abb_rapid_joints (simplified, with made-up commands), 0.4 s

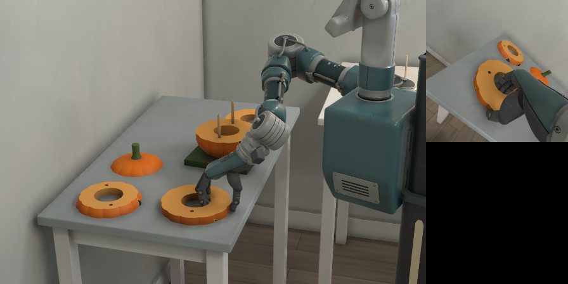R joints 99 12 -104 131 46 -76 102, 363 144 18, 4 9 -100, 88 46 8, 49, tips 15 13 124, 20 79 125, 4 74 125, -12 78 122, -27 78 109. Torso joints 521. Base. Camera -503 1350 841, 54 -74 -41, -81 -58 -2
MoveAbsJ [98.9,11.9,-104.4,130.6,45.5,-76.4,102.4], v10, fine, tool0;
g_MoveTo 48.7;
Set_thumb [15.1,12.9,124.3];
Set_index [20.3,79.4,125.4];
Set_middle [4.1,73.9,125.1];
Set_ring [-12.3,78.4,121.9];
Set_little [-27.2,78.0,109.5];
Set_torso [520.5];
Set_base [0.0,0.0,0.0];

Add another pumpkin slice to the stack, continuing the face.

g_MoveTo 29.4;
Set_thumb [16.1,32.5,121.3];
Set_index [21.1,69.3,124.4];
Set_middle [4.1,68.8,124.3];
Set_ring [-12.3,76.0,120.8];
Set_little [-27.2,72.6,109.5];
Set_base [0.1,-0.2,0.0];
